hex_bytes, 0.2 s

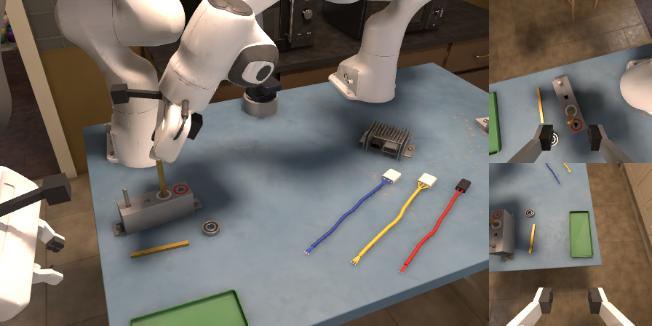R -247 420 347, 58 80 18, 30 0 -95, 40. L -159 427 616, -50 86 -5, -11 0 99, 40. Camera 609, 0 61 79, 100 0 0

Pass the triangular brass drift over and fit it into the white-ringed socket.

8018018018008008007F0844803781800800800810
